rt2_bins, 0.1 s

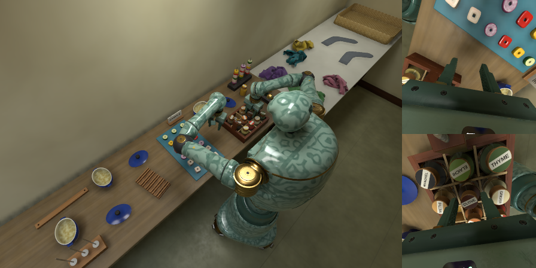R 378 -252 949, 1 0 -100, -100 -2 -1, 48. L 434 20 996, 0 0 -100, 94 34 0, 48. Base. Camera -35 600 1958, 41 -41 -82, -68 -73 2

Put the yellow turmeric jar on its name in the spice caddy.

0 128 128 134 128 128 128 144 128 128 128 128 128 128 144 128 128 128
